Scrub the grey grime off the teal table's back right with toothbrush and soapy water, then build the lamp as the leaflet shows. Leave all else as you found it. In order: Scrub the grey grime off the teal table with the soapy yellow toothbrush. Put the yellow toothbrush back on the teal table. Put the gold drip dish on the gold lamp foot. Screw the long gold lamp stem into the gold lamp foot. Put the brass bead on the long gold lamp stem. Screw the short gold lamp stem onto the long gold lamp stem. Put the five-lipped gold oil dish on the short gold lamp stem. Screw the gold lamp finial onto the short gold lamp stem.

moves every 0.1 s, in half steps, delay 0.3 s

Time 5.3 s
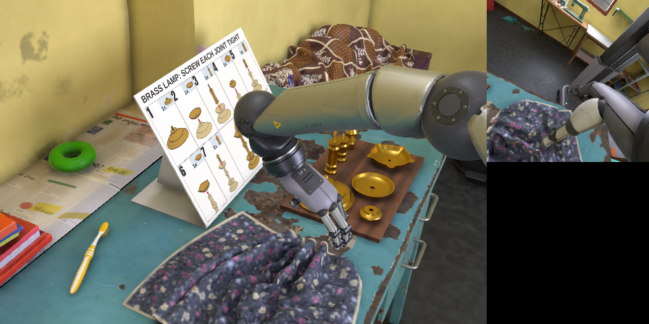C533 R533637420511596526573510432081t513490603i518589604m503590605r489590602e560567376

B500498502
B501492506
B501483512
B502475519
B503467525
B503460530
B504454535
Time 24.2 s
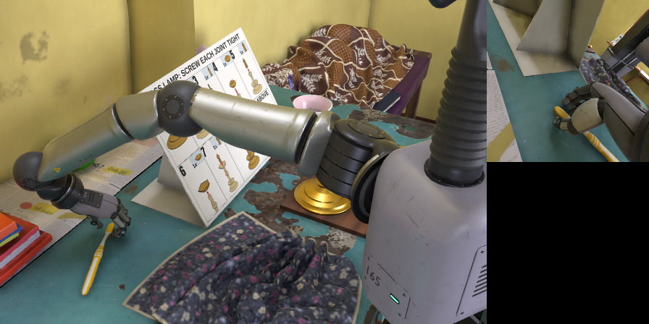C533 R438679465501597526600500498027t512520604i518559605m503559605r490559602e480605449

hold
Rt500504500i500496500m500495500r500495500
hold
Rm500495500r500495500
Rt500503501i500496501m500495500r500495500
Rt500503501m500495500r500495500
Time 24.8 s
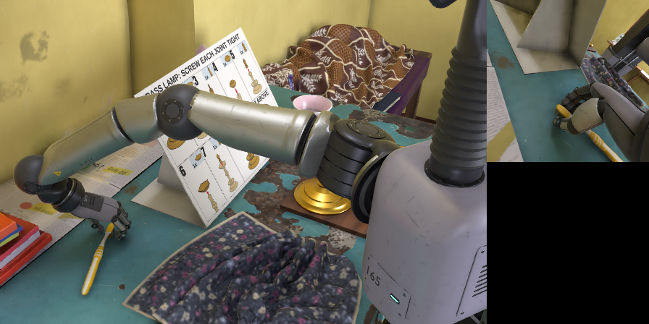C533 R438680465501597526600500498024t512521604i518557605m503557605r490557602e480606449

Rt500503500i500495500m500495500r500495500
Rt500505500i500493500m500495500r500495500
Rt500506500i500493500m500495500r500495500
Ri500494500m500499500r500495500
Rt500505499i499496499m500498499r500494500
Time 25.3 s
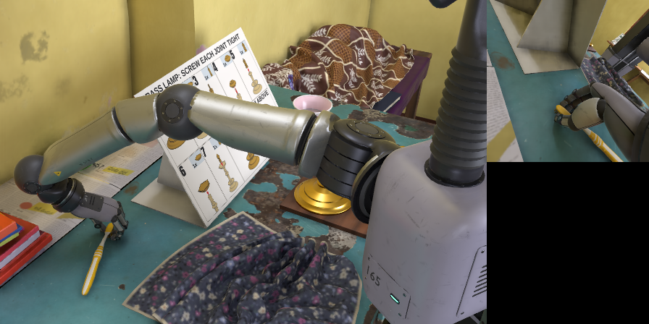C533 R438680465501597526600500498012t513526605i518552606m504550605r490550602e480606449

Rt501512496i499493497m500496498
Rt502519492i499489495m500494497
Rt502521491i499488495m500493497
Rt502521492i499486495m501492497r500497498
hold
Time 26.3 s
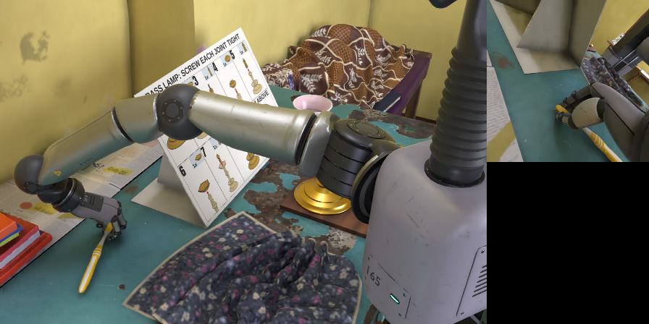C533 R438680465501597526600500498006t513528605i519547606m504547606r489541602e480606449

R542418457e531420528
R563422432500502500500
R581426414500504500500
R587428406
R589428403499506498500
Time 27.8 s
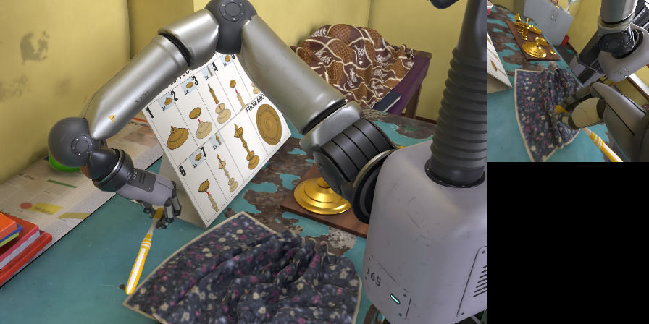C533 R470642430501597526600501493006t513528605i518547606m504547606r490541602e498574460

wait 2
B499499498
B498497491
B496493482
B493489473
B490485463
B487482454
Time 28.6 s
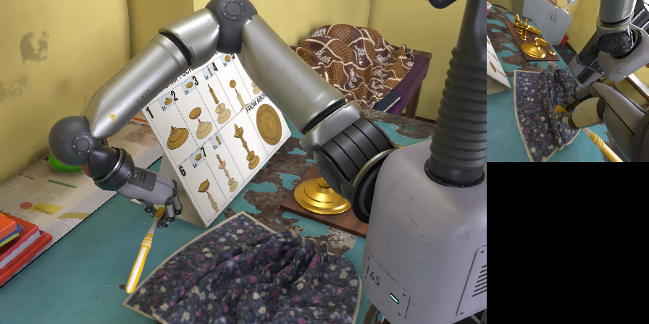C533 R470642431502597526600500492006t513528605i518547606m504547606r490541602e499573461

B485479447
B484477441
R504498498 B482475434
B480473429
B479471425
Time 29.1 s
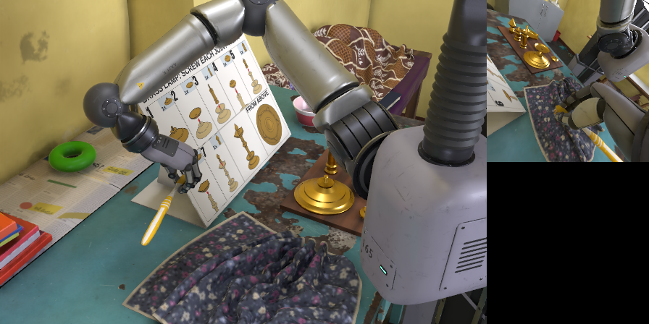C533 R479642457506597525597500477006t513528605i518547606m504547606r490541602e511574483

B478470422
B478469420
B477469420
B477470420
B478470422
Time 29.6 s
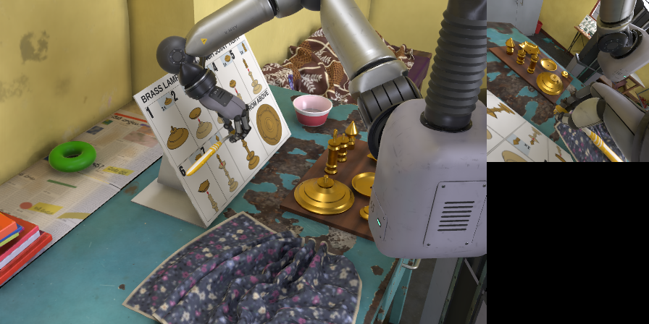C533 R504642500513597523587500451006t513528605i518547606m504547606r490541602e542574516

B479471425
B480473429
B482475434
B484477440
B486480447
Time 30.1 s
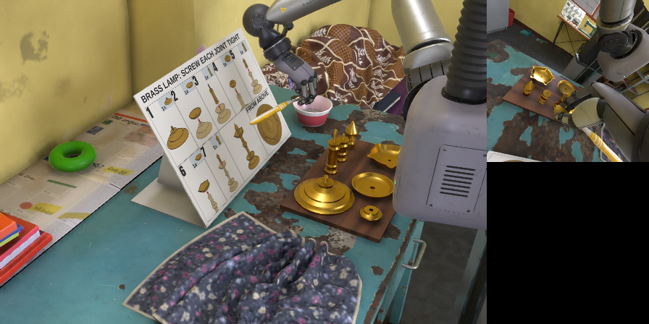C533 R543642537519597518569500428006t513528605i518547606m504547606r490541602e584573541

Rt501522491r500499500 B488483455
B490485464
B493489473
B495493482
B498497491
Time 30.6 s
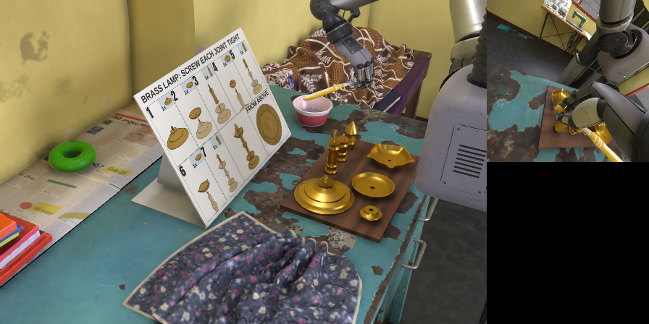C533 R578642556522597513552500414006t513528605i518547606m504547606r490541602e619573550

hold
hold
Rm499492496r500497499
hold
hold
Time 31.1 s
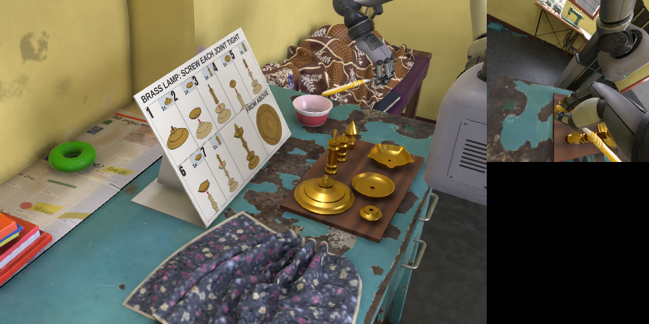C533 R588642560523597512546500411006t513528605i518547606m504547606r490541603e628573552

hold
R488502505499514504500t500521492m501494497r501499500
R475506514500528508500
R460512524500546516500
R450520532500560521500
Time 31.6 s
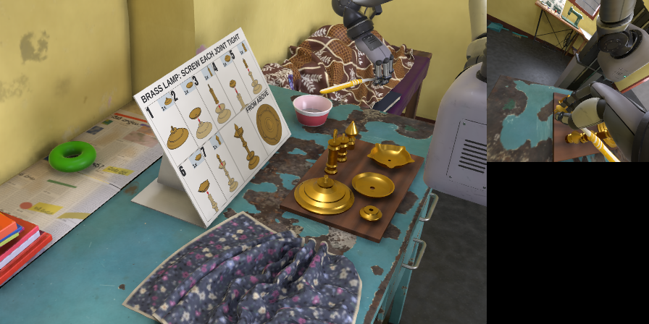C533 R588642560523597512546500411006t513528605i518548606m502546606r489540602e628573552

R444524536501570525500e520548524
R440528537503574528500e534564528
R439526539504576530500e544570527
R439524539506576531500e545560519
R440520537508576529500e545548510
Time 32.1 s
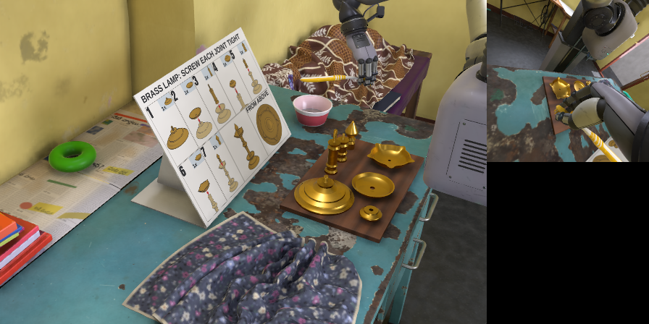C533 R579645565515599505513503401006t512528605i518548606m503547606r490541603e628578555

R438518537510576530500e544544506
R437524534513576528500e540544505
R437530534513576527500
R440540531514570525500
R446544529513564520500
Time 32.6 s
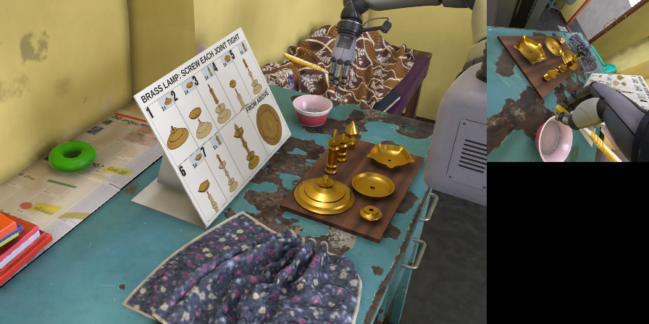C533 R565651574496600507456505410006t512528605i518548606m503547606r490541603e637590559

R457540521512550516500
R469532514509536511500
R482518505506520508500
hold
hold
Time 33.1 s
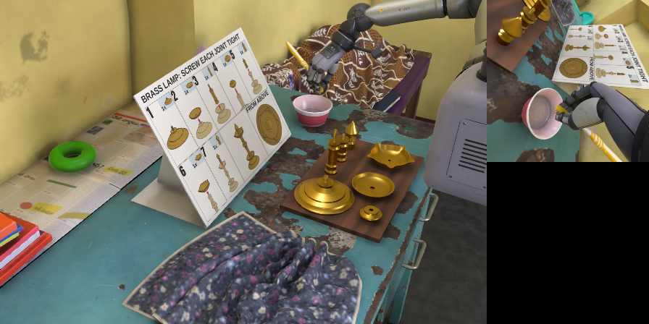C533 R553660582487597521417501444006t512528605i518548606m503547606r490541603e640594559

hold
hold
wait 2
R501520496506500502500m501493497r500498498
R502542492511502505500
R506560487514502508500
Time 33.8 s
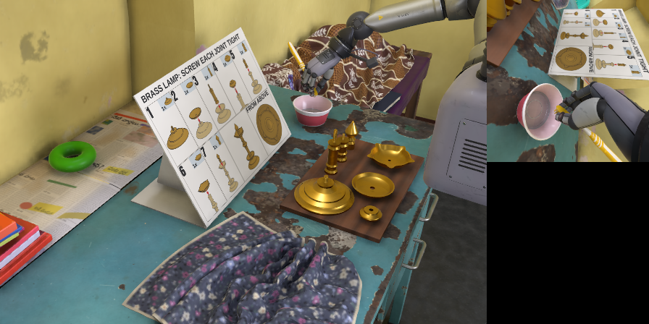C533 R550662583486596524413500451006t512528605i518547606m503547606r490541603e640594559

R506564487516500509500
R506558487516500509500
R503546488512500508500
R502528492
R501512496503500503500
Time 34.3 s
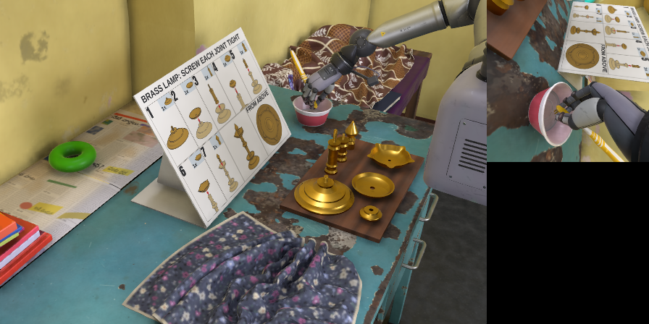C533 R551672581482593533412500452006t512528605i518547606m503547606r490541602e640596559

R501502498502500501500
R501500498
hold
hold
hold
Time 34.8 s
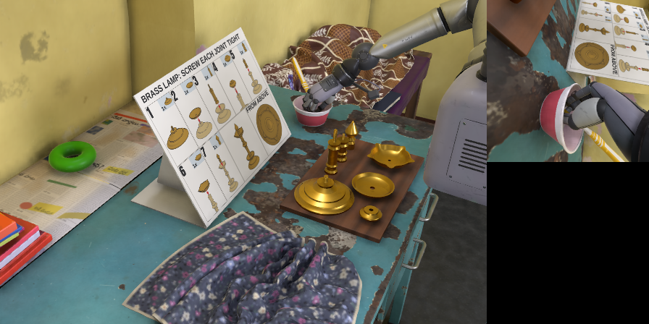C533 R551677581480591537412500452006t512528605i518547606m503547606r490541602e640598560

R501494498
R498470499495500496500
R495440503488502492500
R484406514482506491500
R469392529480512490500
R442416552482522491500
R416458572485532494500
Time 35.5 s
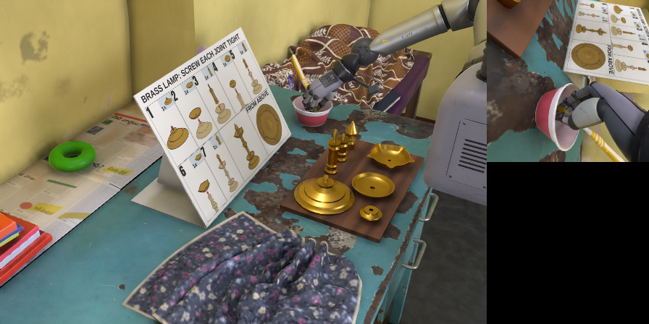C533 R551673581482592534412500452006t512528605i518547606m503547606r490541602e641596559

R396508583489538495500
R391544586492538498500e364548512
R400566578494536500500e375580509
R417576568494530500500e390598501
R446570545498522501500e424584498
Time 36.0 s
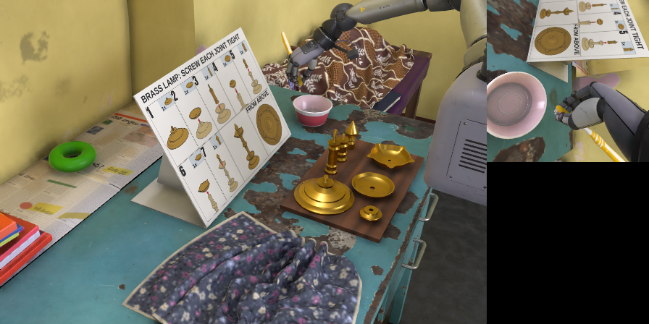C533 R539659593493597524405501468006t512528605i518547606m503547606r490541602e624590560

R473560524500512500500
R492538508
hold
R500504500
hold
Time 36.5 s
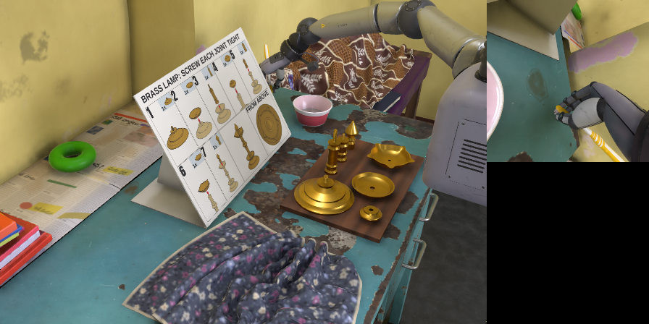C533 R522674606498598520401501488006t512528605i518547606m503547606r490541602e603606560

hold
hold
hold
R499506496498502501500
R496514491498504501500
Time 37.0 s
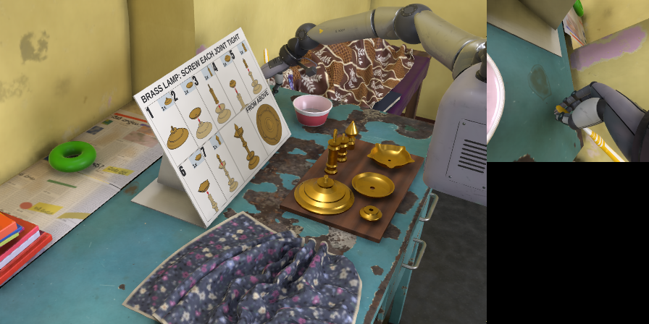C533 R522676606498598521401501488006t512528605i518547606m503547606r490541602e602608560

R494520486
R489518478498502499500
R481512464
R473506447
R467506433
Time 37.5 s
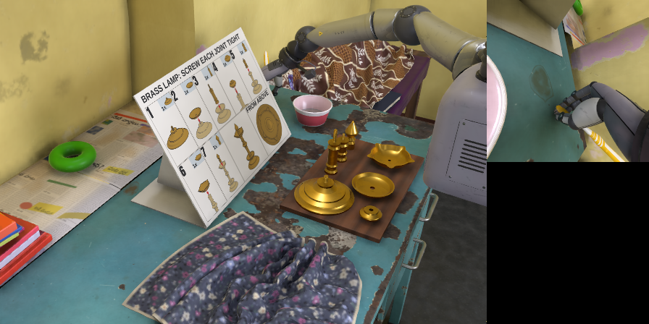C533 R522678605498598520400500490006t512528605i518547606m503547606r490541602e601609560

R461506423m501492496r500499500
R458506418
R464506428
R490506470
R516506517
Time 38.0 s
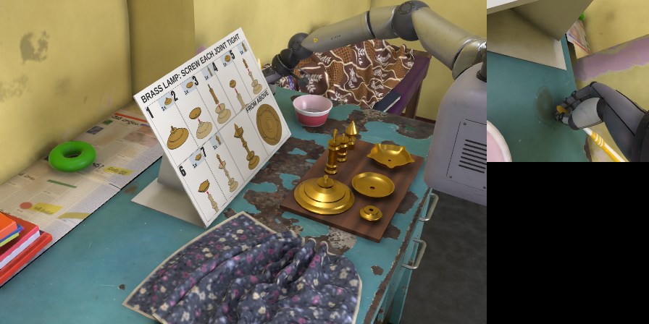C533 R516679595498598519400500491006t511528605i518547606m503547606r489541602e599605559

R536506556
R546506575
R549506578
R543506568
R520506524
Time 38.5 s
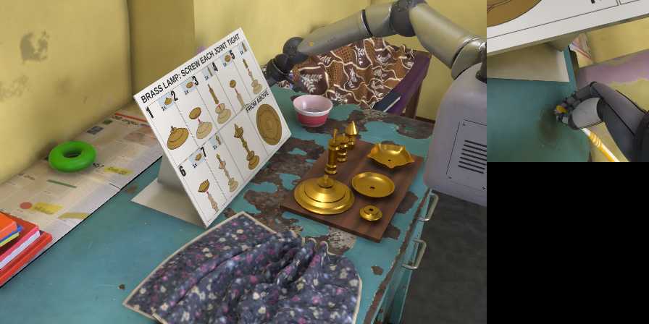C533 R514679591498598519400500490006t512528605i518547606m503547606r489541603e598604559

R494506478
R473506441
R462506421
R466506412
R481506418
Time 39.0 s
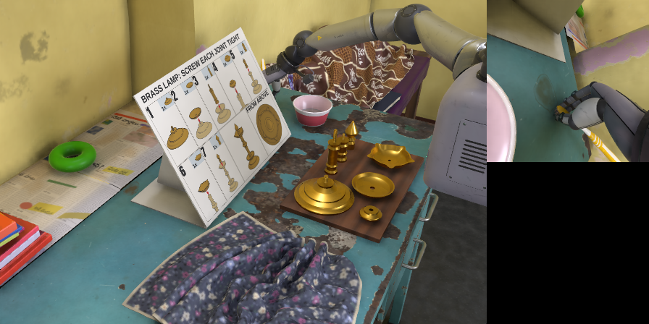C533 R520679601498598519400499491006t511528605i518547606m503547605r489541603e601608560

R514506458
R540508505
R556508547
R555506569
R551506577
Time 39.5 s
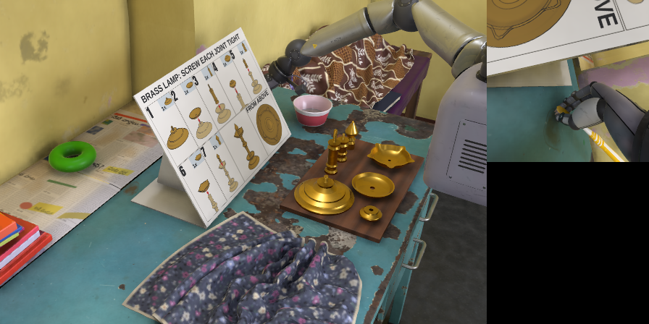C533 R514679585498598519400500490006t511528605i518547606m503547605r489541603e599600558

R543506568
R520506524t503521492m500493497r501497499
R494506478
R473506441
R462508421
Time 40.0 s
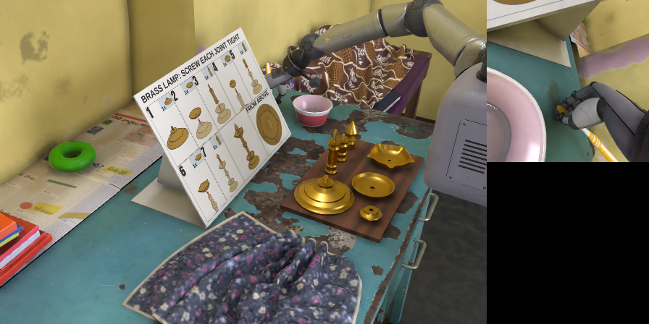C533 R524680597498598519400499490006t512528605i518547606m503547605r489541603e607605561

R458508418
R466508428
R490508470
R516508517
R536508556
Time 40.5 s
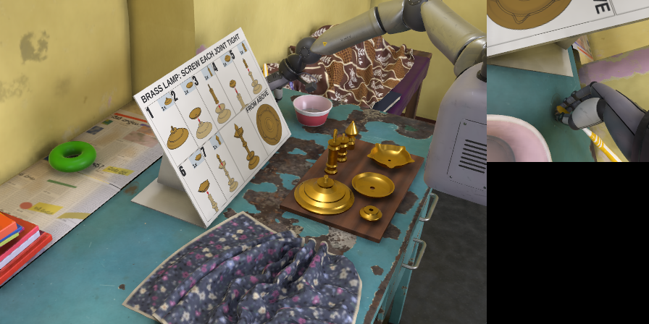C533 R520679588498598519400500491006t512528605i518547606m503546605r490540603e604600560

R548508575
R548506580
R544502574
R532480550
R523450523502498499500
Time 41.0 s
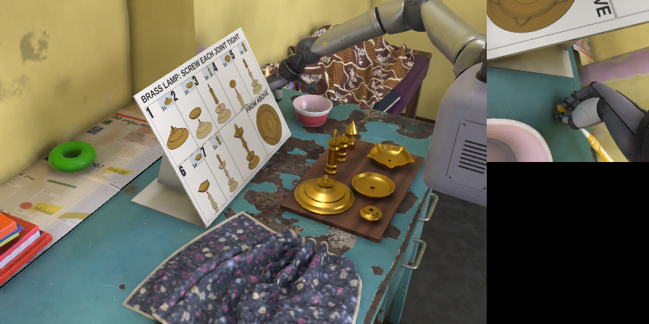C533 R522680591498598519400500490006t513528605i518547606m503546605r490540603e606602561

R527414491504488501500
R545394465506478502500
R570394441508468502500
R587410426508460502500
R593452420510458501500
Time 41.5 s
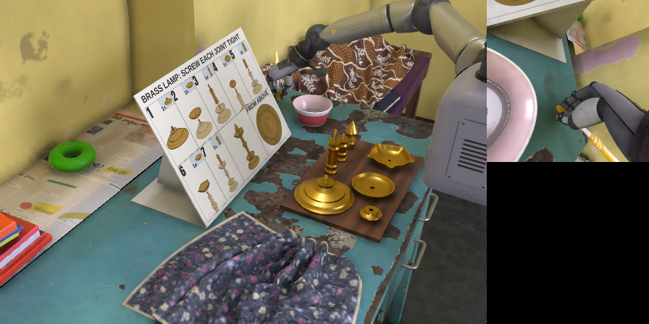C533 R529673600498598519401500488006t513528605i518547606m503546605r490540603e612602562

R585492424508460502500
R564522441506470502500
R542534460504480501500
R523526477t500521492r500499499
R509514490
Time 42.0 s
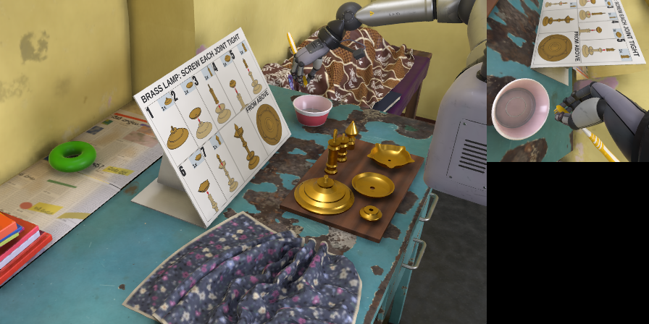C533 R546657586490596524408500462006t513528605i518547606m503546605r490540603e638599561

hold
hold
hold
hold
hold
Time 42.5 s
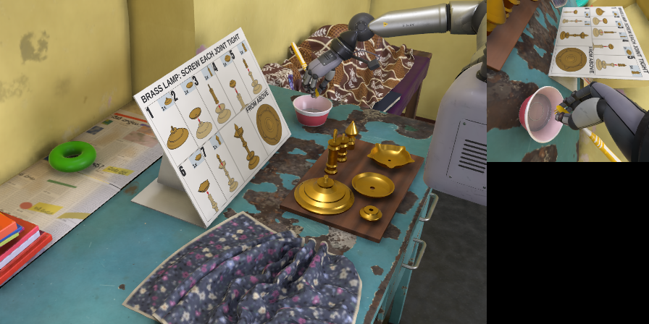C533 R551662581487596525411500454006t512528605i518547606m503547606r490540602e645604560

R501520496504498501500
R502540494509496505500
R502560492514496508500
R502564492516496509500
R502558492514496508500
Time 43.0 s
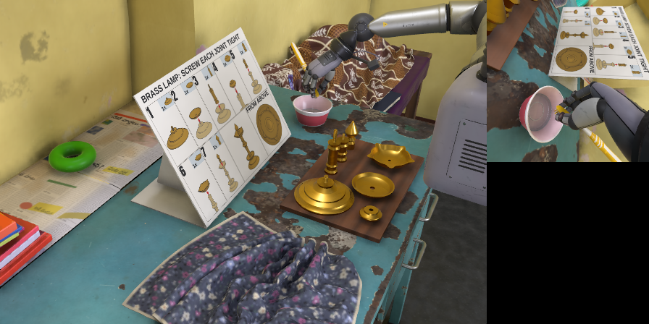C533 R551663581487596525411500454006t512528605i518547606m503547606r490540602e645604560

R502548494510496507500
R501530496507498504500
hold
hold
hold
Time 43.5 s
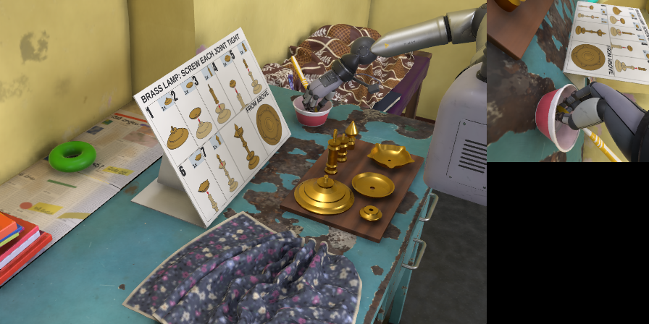C533 R551676580481592534413500451006t512528605i518547606m503547606r490540602e645607560

hold
hold
hold
R501494498
R498472499495500496500
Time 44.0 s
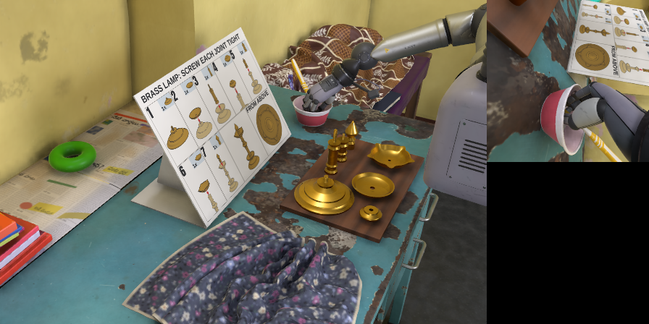C533 R551677580480591536413500451006t512528605i518547606m503547606r490540602e645607560

R497444503488500492500
R489412511482504489500
R478394521480510488500
R452410545482522491500
R430446566485532494500
